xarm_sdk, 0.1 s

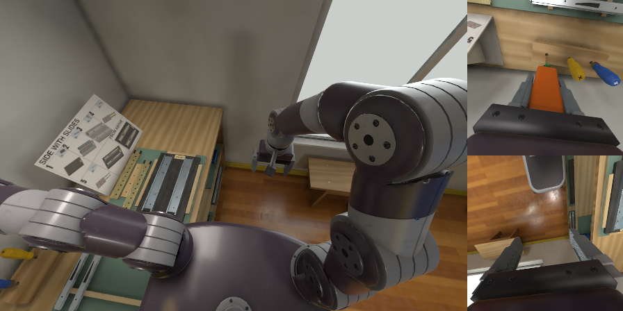R 344 -60 333, 0 0 -100, 0 100 0, 94. L 66 767 242, 1 14 -99, -100 7 0, 46. Base. Camera 11 14 888, 55 8 -83, 15 -99 0
right.set_servo_cartesian([343.9, -60.3, 332.5, -179.9, -0.1, 180.0])
right.set_gripper_position(850)
left.set_servo_cartesian([65.8, 767.4, 242.1, -179.9, 8.3, -94.3])
left.set_gripper_position(420)
base.move(0.0, 0.0, 0.0)

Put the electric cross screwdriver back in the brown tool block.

right.set_servo_cartesian([343.8, -60.3, 332.5, -180.0, -0.1, 180.0])
left.set_servo_cartesian([66.1, 767.3, 242.7, -179.9, 8.4, -94.5])
left.set_gripper_position(366)
